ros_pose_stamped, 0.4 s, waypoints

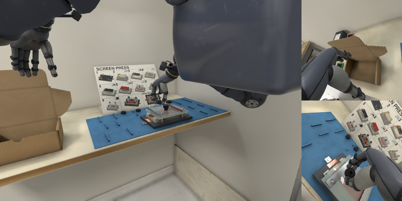R 464 -53 106, 1 0 -100, 94 35 1, 21, tips 15 27 124, 24 63 126, 6 65 125, -10 42 56, -22 42 51. L 463 375 267, 0 0 -100, -81 -58 0, 96, tips 15 12 123, 21 -106 124, 4 -106 125, -13 -107 122, -28 -104 102. Camera -116 297 301, 85 -45 -27, -47 -88 -3
right_pose: {position: {x: 0.4635, y: -0.0530, z: 0.1061}, orientation: {x: 0.572, y: 0.820, z: 0.002, w: 0.004}}
right_gripper: {position: 0.0214}
right_thumb: {thumb_x: 0.0154, thumb_y: 0.0275, thumb_z: 0.1243}
right_index: {index_x: 0.0242, index_y: 0.0629, index_z: 0.1256}
right_middle: {middle_x: 0.0057, middle_y: 0.0649, middle_z: 0.1254}
right_ring: {ring_x: -0.0098, ring_y: 0.0424, ring_z: 0.0559}
right_little: {little_x: -0.0220, little_y: 0.0418, little_z: 0.0506}
left_pose: {position: {x: 0.4630, y: 0.3748, z: 0.2673}, orientation: {x: -0.890, y: 0.456, z: -0.001, w: 0.000}}
left_gripper: {position: 0.0960}
left_thumb: {thumb_x: 0.0150, thumb_y: 0.0120, thumb_z: 0.1231}
left_index: {index_x: 0.0211, index_y: -0.1056, index_z: 0.1242}
left_middle: {middle_x: 0.0040, middle_y: -0.1062, middle_z: 0.1253}
left_ring: {ring_x: -0.0126, ring_y: -0.1069, ring_z: 0.1215}
left_little: {little_x: -0.0281, little_y: -0.1044, little_z: 0.1022}

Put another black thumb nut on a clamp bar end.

right_pose: {position: {x: 0.4288, y: -0.0430, z: 0.1055}, orientation: {x: 0.572, y: 0.821, z: 0.000, w: 0.001}}
right_gripper: {position: 0.0067}
right_thumb: {thumb_x: 0.0163, thumb_y: 0.0397, thumb_z: 0.1212}
right_index: {index_x: 0.0230, index_y: 0.0567, index_z: 0.1238}
right_middle: {middle_x: 0.0060, middle_y: 0.0596, middle_z: 0.1235}
right_ring: {ring_x: -0.0099, ring_y: 0.0426, ring_z: 0.0557}
right_little: {little_x: -0.0215, little_y: 0.0415, little_z: 0.0508}
left_pose: {position: {x: 0.4633, y: 0.3748, z: 0.2673}, orientation: {x: -0.890, y: 0.456, z: -0.001, w: 0.001}}
